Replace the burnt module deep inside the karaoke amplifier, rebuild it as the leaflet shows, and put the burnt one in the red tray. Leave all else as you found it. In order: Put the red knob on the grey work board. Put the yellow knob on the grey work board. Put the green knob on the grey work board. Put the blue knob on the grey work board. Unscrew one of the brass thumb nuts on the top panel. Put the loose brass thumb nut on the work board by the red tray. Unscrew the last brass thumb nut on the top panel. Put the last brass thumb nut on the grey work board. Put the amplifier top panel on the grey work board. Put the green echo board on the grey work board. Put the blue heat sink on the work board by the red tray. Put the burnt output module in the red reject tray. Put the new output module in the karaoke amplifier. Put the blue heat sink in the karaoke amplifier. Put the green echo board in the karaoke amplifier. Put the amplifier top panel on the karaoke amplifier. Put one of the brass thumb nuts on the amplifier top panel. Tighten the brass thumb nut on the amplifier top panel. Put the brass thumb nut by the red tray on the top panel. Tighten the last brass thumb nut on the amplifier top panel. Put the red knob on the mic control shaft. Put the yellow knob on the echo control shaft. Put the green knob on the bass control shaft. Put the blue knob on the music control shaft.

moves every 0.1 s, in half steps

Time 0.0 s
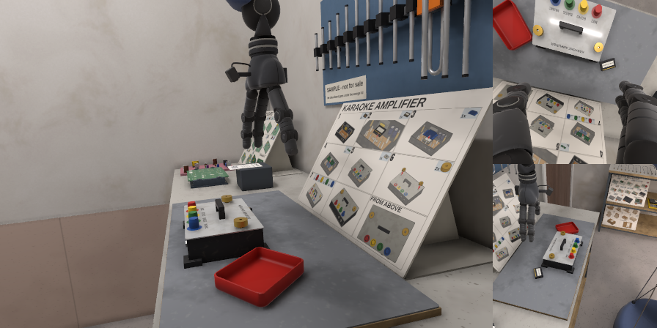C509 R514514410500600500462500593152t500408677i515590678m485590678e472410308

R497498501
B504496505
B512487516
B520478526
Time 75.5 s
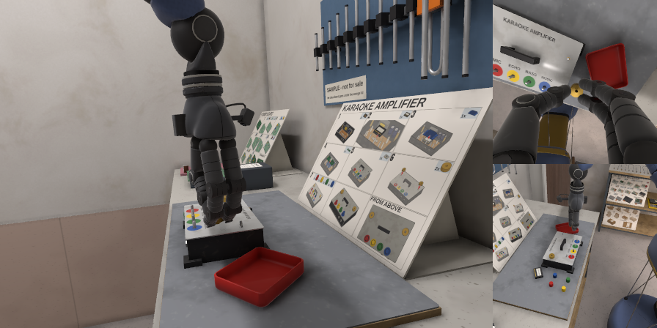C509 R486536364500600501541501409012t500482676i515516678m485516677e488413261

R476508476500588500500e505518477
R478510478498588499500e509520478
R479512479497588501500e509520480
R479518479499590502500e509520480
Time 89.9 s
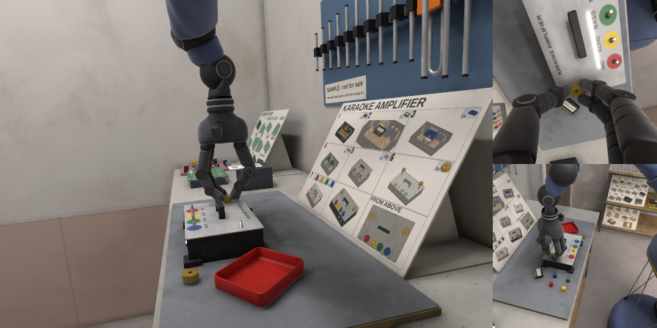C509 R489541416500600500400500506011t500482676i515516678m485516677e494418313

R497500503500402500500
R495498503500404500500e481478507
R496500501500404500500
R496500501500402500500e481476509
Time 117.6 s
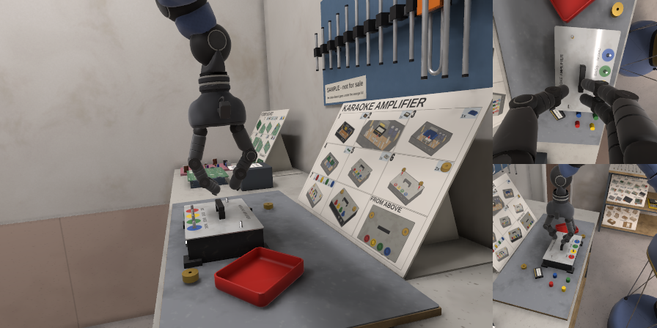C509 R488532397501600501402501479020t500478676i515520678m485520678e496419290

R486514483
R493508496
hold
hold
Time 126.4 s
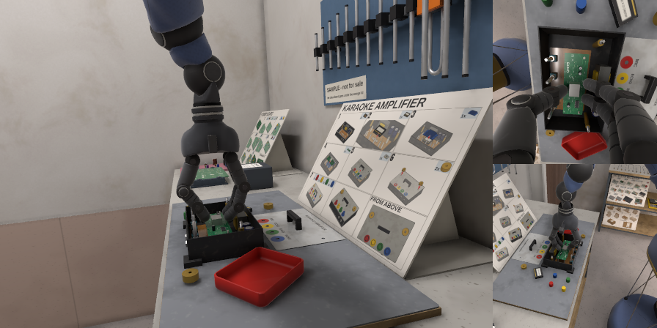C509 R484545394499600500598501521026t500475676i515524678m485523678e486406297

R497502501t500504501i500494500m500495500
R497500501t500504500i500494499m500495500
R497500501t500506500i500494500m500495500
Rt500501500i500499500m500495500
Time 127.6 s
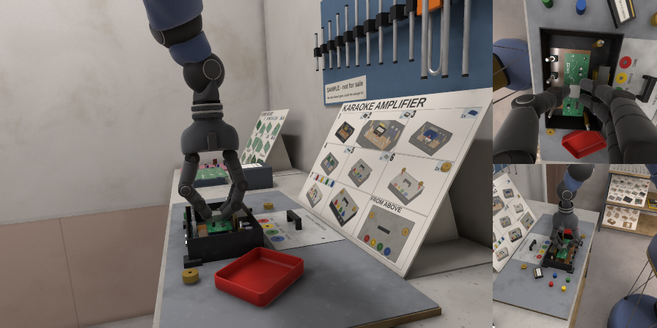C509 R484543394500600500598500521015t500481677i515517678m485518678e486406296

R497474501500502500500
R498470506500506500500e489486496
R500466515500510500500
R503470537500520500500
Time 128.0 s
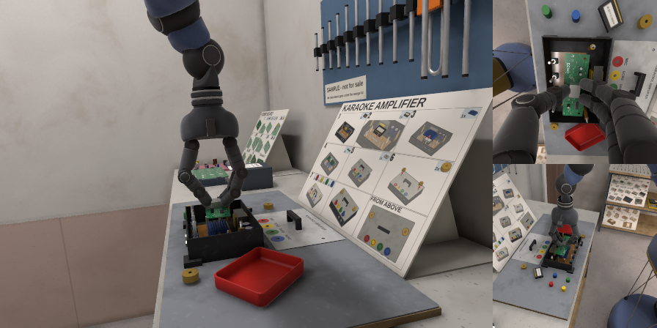C509 R484538395499600500599500516015t500481677i515517678m485518678e483402296

R509478559498532499500
R515488580498546499500
R515494593500558500500
R516500595501566498500
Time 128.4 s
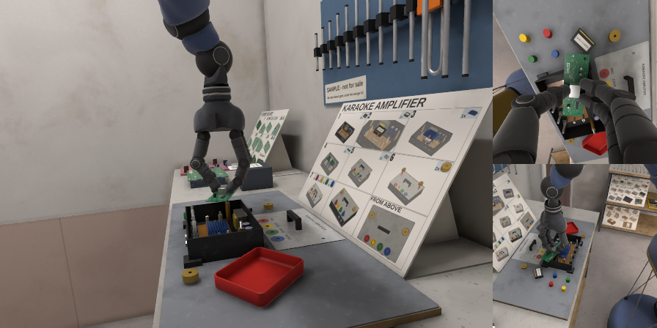C509 R488535415499600500597501476015t500481677i515517678m485518678e484405310

R516500595501570498500e510532583
R514502597501572498500e508536582
R515504597501572498500e509542585
R515512597501572498500e511548585
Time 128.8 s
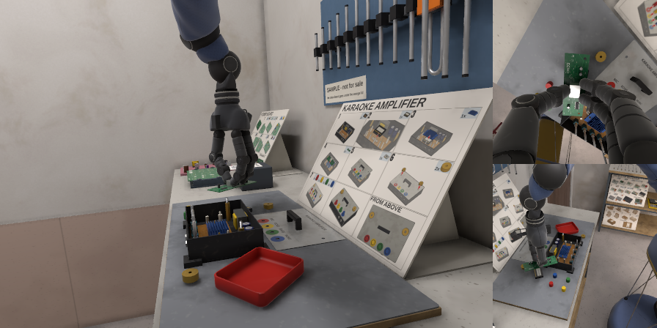C509 R492536436499600499570500428015t500481677i515517678m485518678e486413329

R514520595503568499500e510554583
R513532586503562499500e509558578
R513542571501552498500
R508546549501540498500
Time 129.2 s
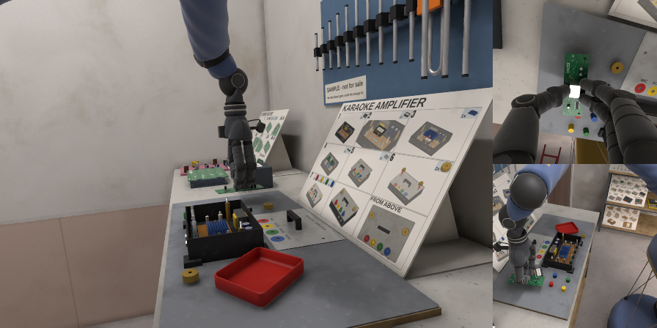C509 R495543452499600499535500406015t500481677i515517678m485518678e487424347

R502546528501528498500
R498536512503516499500
R499524504503508499500
R498516499501504498500
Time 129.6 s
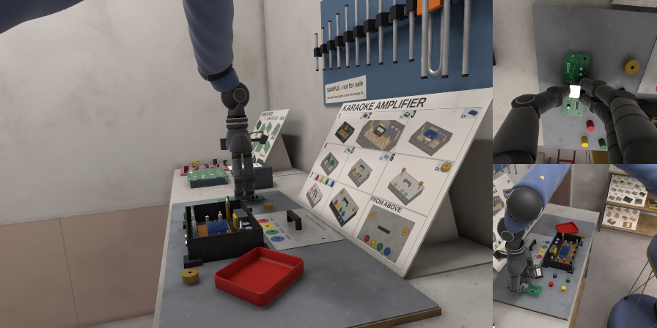C509 R496552456499600500521500402015t500481677i515517678m485518678e490432351

R497510501
R497504501
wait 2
Rt500506498i500495498m500495499
R498496499t500501500i500500501m500500501
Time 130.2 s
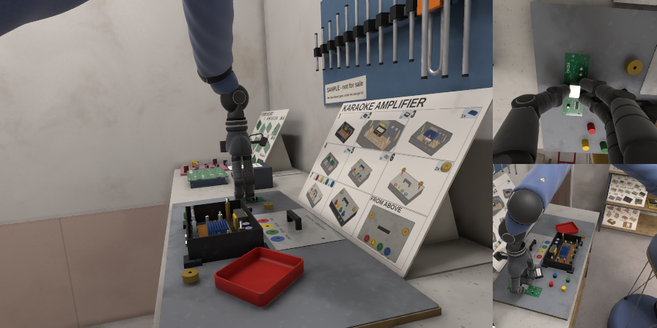C509 R496553456500600500520500402015t500480677i515518678m485518678e490432351

Rt500499500i500502500m500502500
R497498501t500497500i500503500m500503500
Rt500497499i500503499m500504499
R497496501
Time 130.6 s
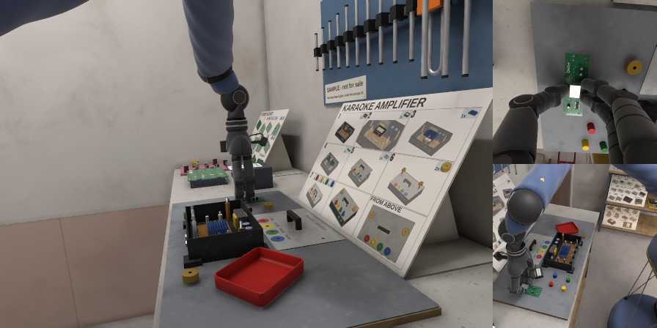C509 R496553456500600500520500402022t500477677i515521678m485522678e490432351

R497486501t500499500i500503500m500501500
R498472499t500496500i500505500m500504500
R497456491t500492500i500509500m500508500
R495444477
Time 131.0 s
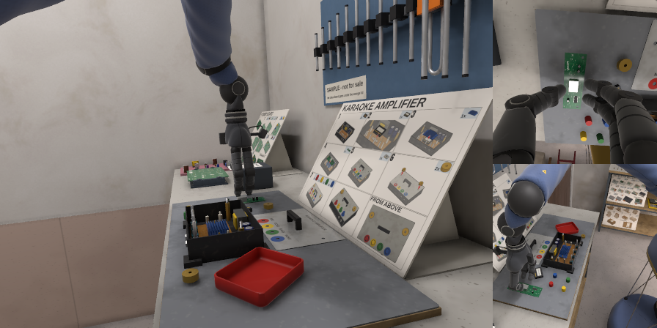C509 R496546455500600500520500402034t500471676i515527678m485527678e489429349

R488444450t500495500
R482450425
R479464407e515470412
R479478399e516476409
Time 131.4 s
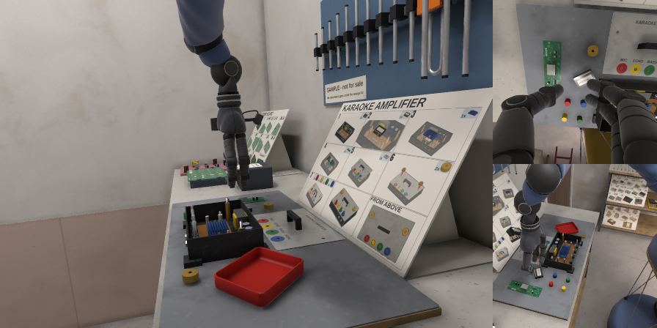C509 R493537440500600501520501402040t500468676i515531678m485530678e491421333

R478490397e519486407
R478494397e519492407
R476496396e515494406
R476498396
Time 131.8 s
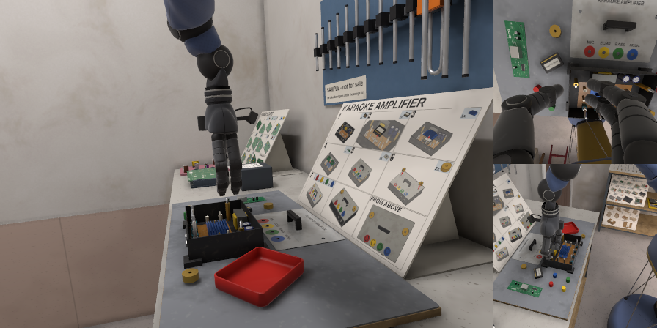C509 R488536414500600501520501402040t500468676i515531678m485530678e494418311

R478500399
R480502405
R482512423
R488526446e509514457
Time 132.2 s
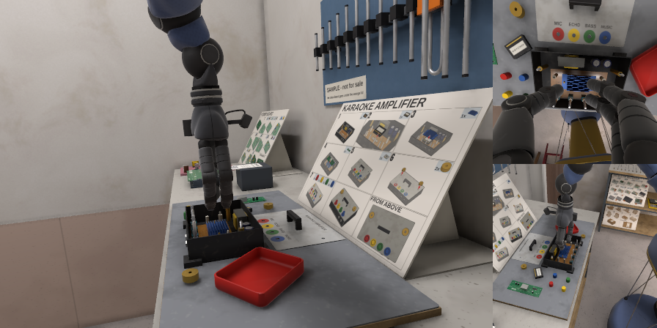C509 R484538395500600501520501402040t500468676i515531678m485530678e496419292

R491530474
R495526494
R497518501
R497508501
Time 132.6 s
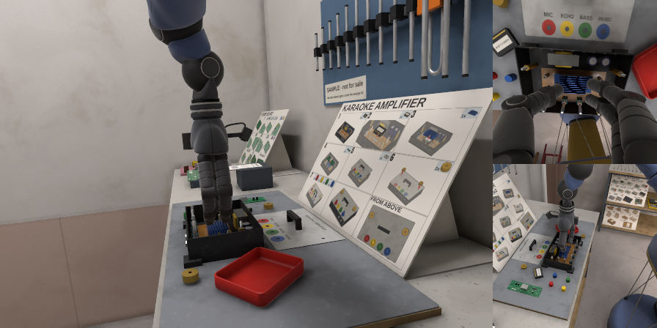C509 R484544393500600500520500402040t500468676i515531678m485530678e498421291

hold
hold
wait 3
R498502499
R498506499
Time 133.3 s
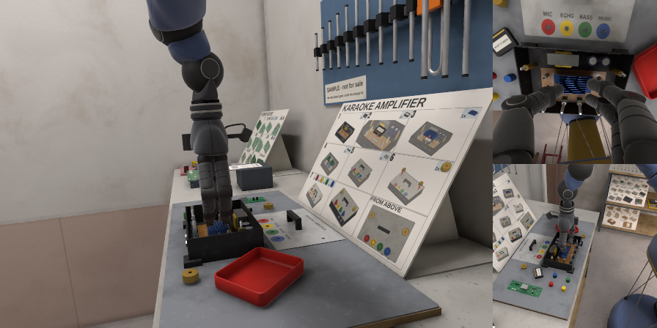C509 R484544393500600500520500402040t500468676i515531678m485530678e498422291

R498510499
R497512501
R497510501
R497504501t500504500i500495500m500496500
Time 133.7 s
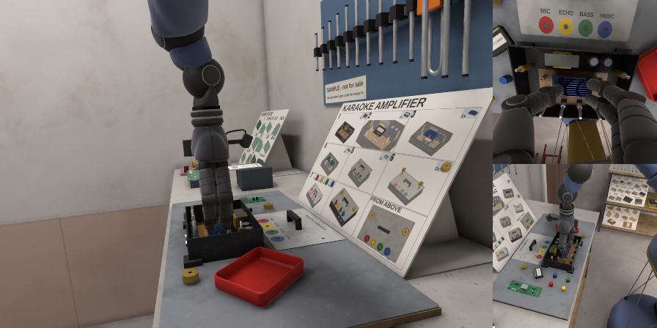C509 R484547393499600500520500402040t500468676i515531678m485530678e499423291

R498500499t500505500m500495500
R498500499t500505500i500495500
Rt500500499i500495500m500495500
Rt500500499i500499500m500499500
Rt500508497i500495498m500495498
Rt500517496i500490497m500490497
Rt500522493i500485495m500485495
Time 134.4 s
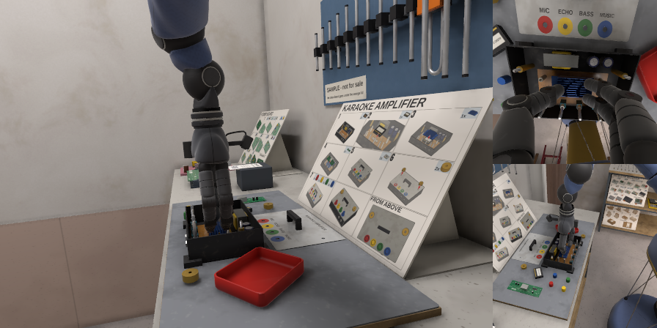C509 R484548392500600500520500402034t500470677i515526678m485526678e499424291

Rt500522493
R497498501m500485495
R497488501
R496476501
R496462501
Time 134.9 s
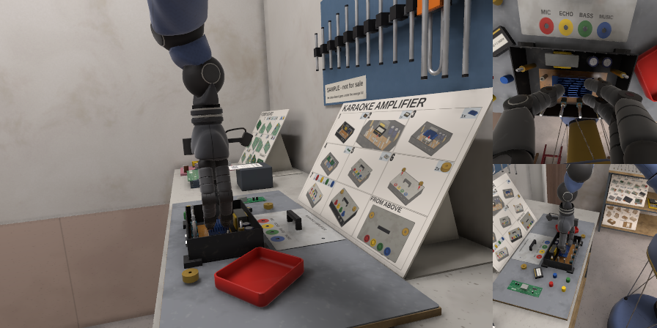C509 R484545393500600500520500402034t500470677i515526678m485526678e499423291

R498454499e485476487
R508452494e483476480
R519456487
R541472471
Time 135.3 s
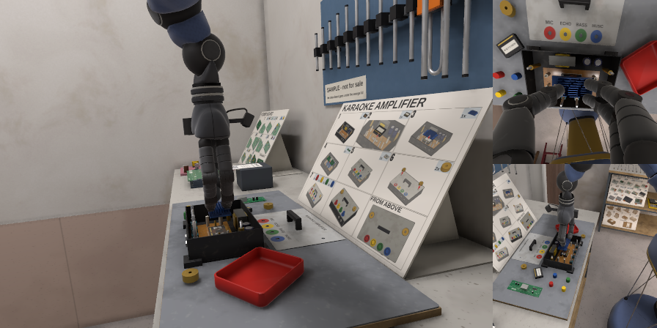C509 R485537391500600500520500402034t500470677i515526678m485526678e495418286

R563486455
R576494446e502512442
R579496443e501512444
R578500445e502514448
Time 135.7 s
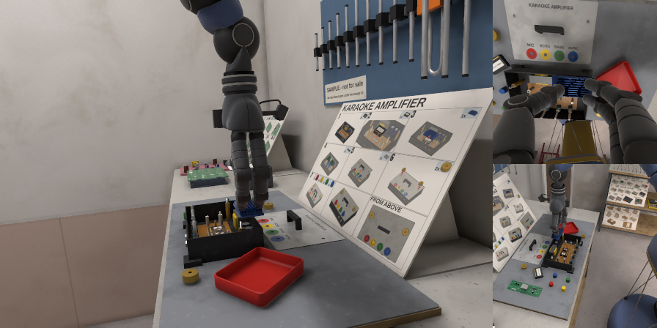C509 R502534380499600500520501402034t500470677i515526678m485526678e495420274

R580504446e502516453
R580508446e504520455
R576516444e506524460
R570528451e510528468
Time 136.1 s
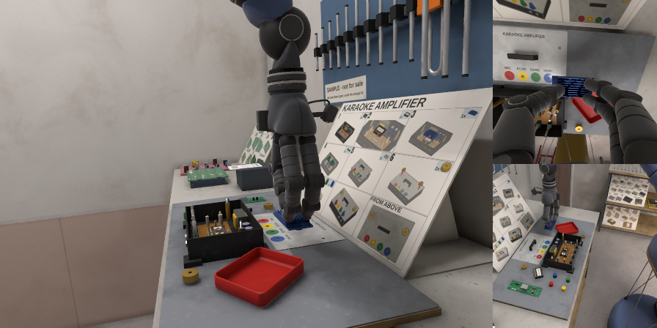C509 R520537367499600500520501402034t500470677i515526678m485526678e496424264

R562538457e512530475
R541544471
R522546484
R508536494
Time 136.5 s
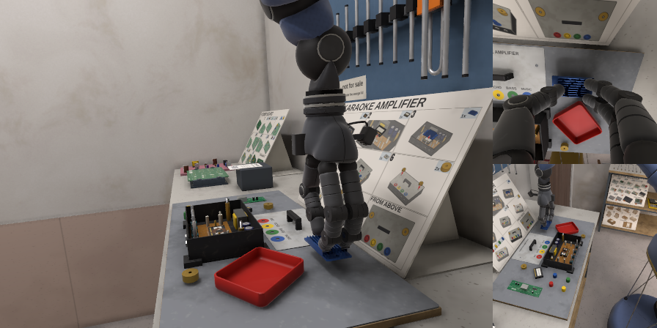C509 R531547360499600500520500402034t500470677i515526678m485526678e499430260

R501524498
R498516499
R497510501501500498500
hold
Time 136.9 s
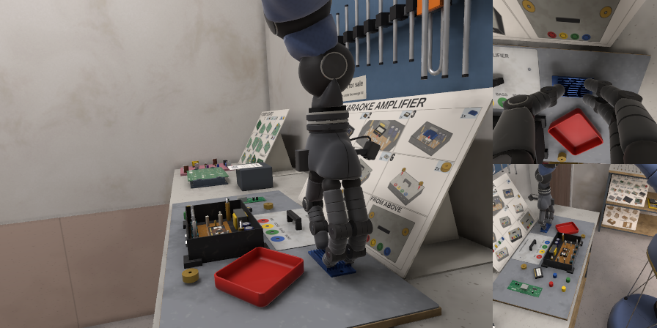C509 R531552359499600500520500402034t500470677i515526678m485526678e500432260

hold
Rt500520493i500486495m500487495
R497498501t500511497i500493498m500494498
Rt500502499i500502499m500502499
Rt500498500i500504500m500504500
Ri500505500m500505500
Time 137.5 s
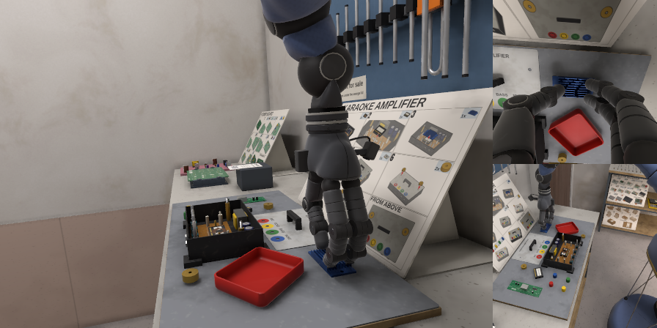C509 R531552360500600500520500402036t500470676i515528678m485528678e500432260

R496494499t500499500i500502500m500501500
R496484501t500501500
R495474503t500507498i500494499m500494499
R489460507t500514496i500489497m500489497
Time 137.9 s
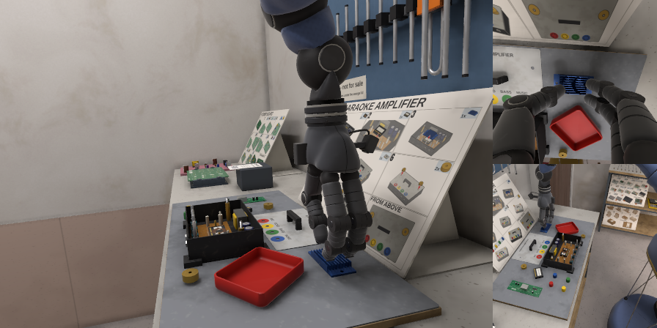C509 R531548360500600500520500402031t500473675i515527677m485527677e499431260

R479450514t500502500i500498500m500499500e487474507
R457450530t500495502i500503501m500503501e486470517
R436454545e492474527
R423468551m500503501e495480534
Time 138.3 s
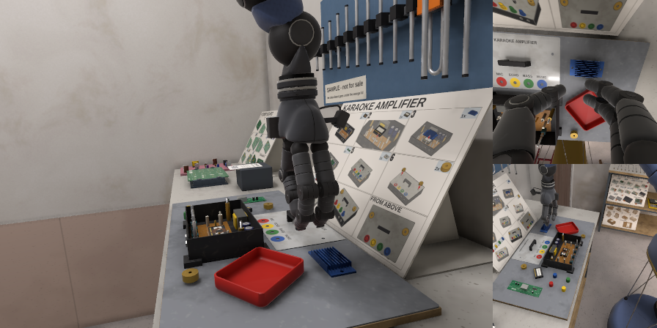C509 R520538367500600500520500402033t500472676i515527678m485527678e496425263

R417480556e498482539
R415488557t500499500
R414492559
R414496559
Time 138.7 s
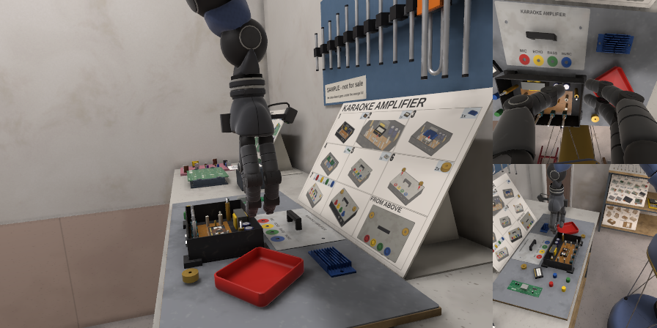C509 R504536378501600500520500402035t500471677i515528678m485528678e496421273

R414500559e501492555
R417504556e501492557
R423508551e504500554
R449526534e513514540
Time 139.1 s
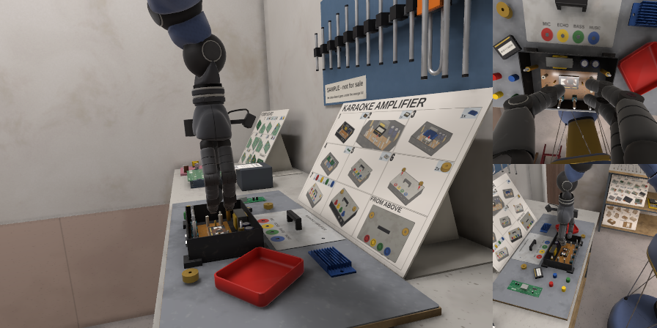C509 R485538391501600500520500402035t500471677i515528678m485528678e495418287

R474542517
R490538505
R497528501
R498514499
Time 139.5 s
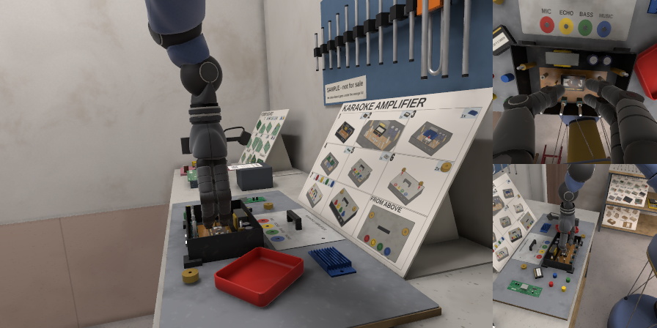C509 R483546392500600500520500402035t500471677i515528678m485528678e499422291

R497506501
R497502501
hold
hold
hold
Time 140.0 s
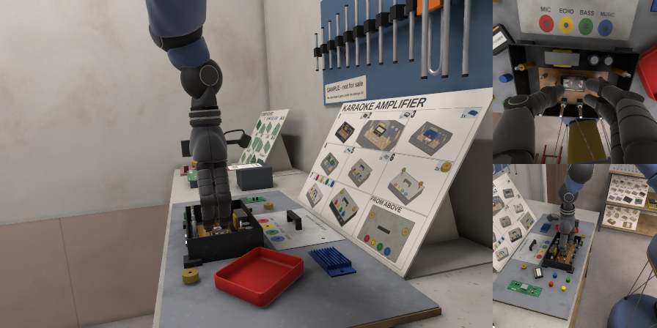C509 R483547392500600500520500402035t500471677i515528678m485528678e499423291

hold
R497500501
R498506499
R500510500
R499512502
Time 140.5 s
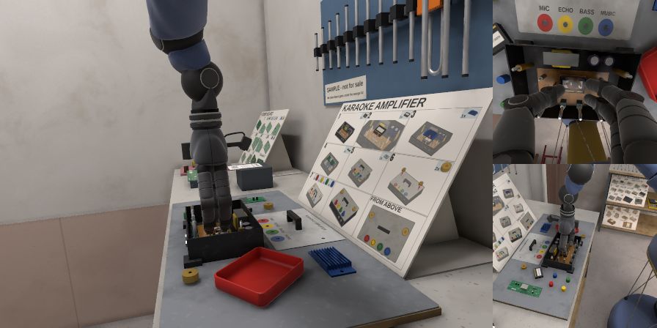C509 R483548392500600500520500402035t500471677i515528678m485528678e500424291

R497508501
R496504501t500504500i500497500m500496500
R496502501t500505500i500496500m500495500
R498502499500498500500i500496500
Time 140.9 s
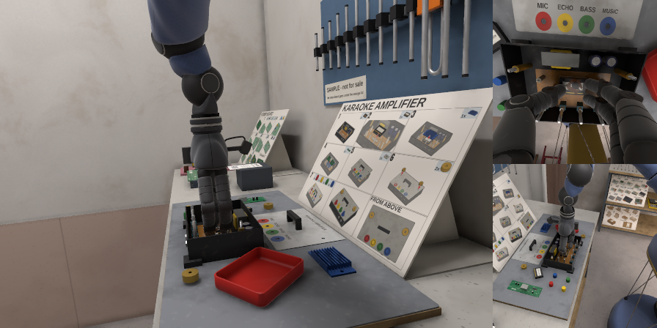C509 R483550393500600500520500402030t500473677i515525678m485525678e500425292

R498500499t500499500i500496500m500495500
Ri500496500m500495500
Ri500496500m500501500
Ri500495500m500501500
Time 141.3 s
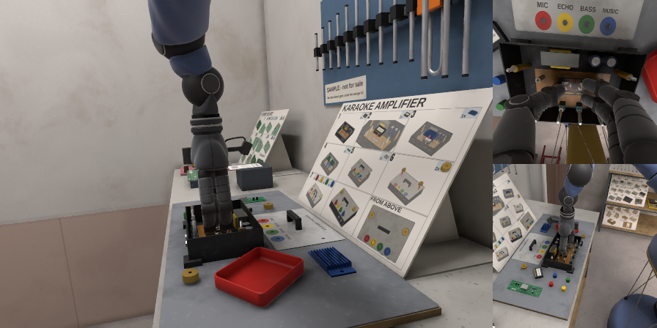C509 R483550392500600500521500402029t500471677i515522678m485522678e501425292

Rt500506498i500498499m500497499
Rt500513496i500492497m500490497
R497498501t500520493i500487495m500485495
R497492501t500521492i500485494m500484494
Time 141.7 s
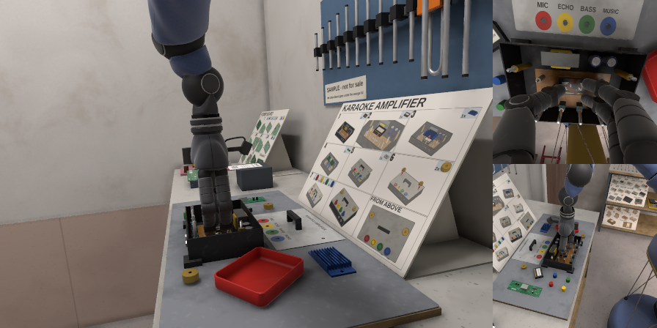C509 R483550392500600500521500402028t500472677i515522678m485522678e500425292

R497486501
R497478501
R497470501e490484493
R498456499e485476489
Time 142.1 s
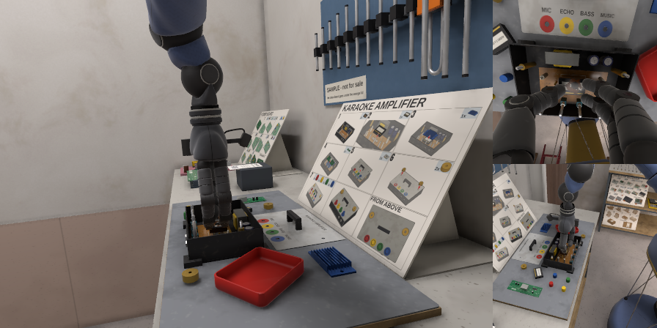C509 R483545392500600500521500402014t500480674i515516676m485516676e499423291

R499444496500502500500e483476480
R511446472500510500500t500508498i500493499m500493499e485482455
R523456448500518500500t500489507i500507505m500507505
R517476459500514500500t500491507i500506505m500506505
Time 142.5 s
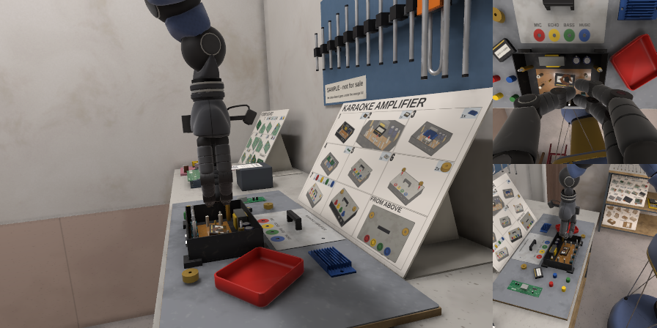C509 R487535385500600501513501401001t500487673i515511676m485510676e495418281

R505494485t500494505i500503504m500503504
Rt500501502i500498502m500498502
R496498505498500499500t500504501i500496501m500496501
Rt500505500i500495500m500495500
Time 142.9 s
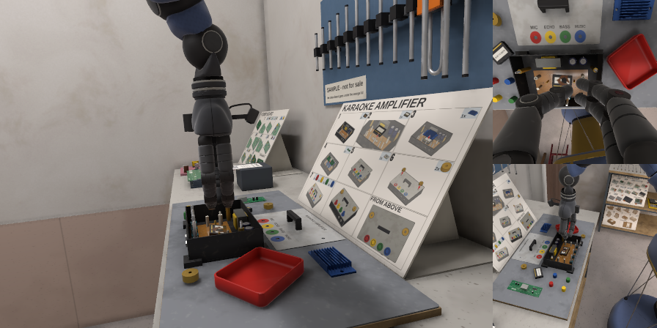C509 R487535385500600500512500401002t500486677i515511679m485510679e495418280

Rt500505500i500495500
R497498501t500495500i500507500m500507500
R498500508499500504500t500485500i500517500m500517500
R496502513498500508500t500482500i500519500m500519500
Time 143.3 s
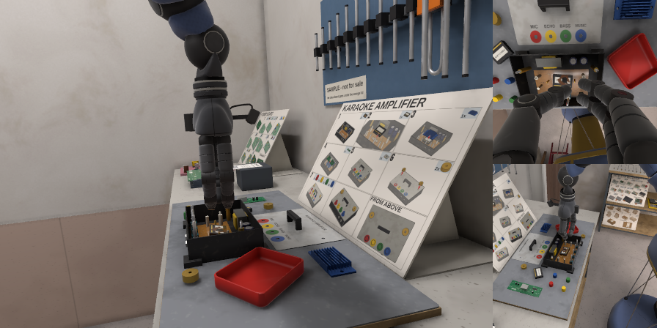C509 R487535385499600500512500401010t500483677i515515678m485514678e495418280

R496504520497500510500t500488500
R497508522496500511500
R497512524498500514500
R497516522498500514500
